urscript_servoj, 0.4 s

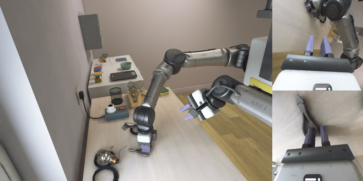R joints 96 6 -125 65 112 -62 75, 617 -37 15, -1 0 -100, -40 -92 0, 20. L joints 101 43 -95 128 66 -54 121, 472 54 231, 47 -52 -71, 23 -71 67, 23. Torso joints 273. Base. Camera 722 561 605, -12 -89 -44, -98 17 -8
servoj([1.6753, 0.1050, -2.1896, 1.1416, 1.9605, -1.0840, 1.3109]) # right
rq_move(201) # right
servoj([1.7633, 0.7454, -1.6499, 2.2389, 1.1548, -0.9371, 2.1086]) # left
rq_move(193) # left
set_torso([0.273])
set_base([0.000, 0.000, 0.0000])

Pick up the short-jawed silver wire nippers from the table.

servoj([1.6551, 0.1183, -2.1522, 1.1436, 1.9190, -1.1020, 1.3225]) # right
servoj([1.7713, 0.7452, -1.6458, 2.2378, 1.1673, -0.9398, 2.1052]) # left
set_torso([0.269])
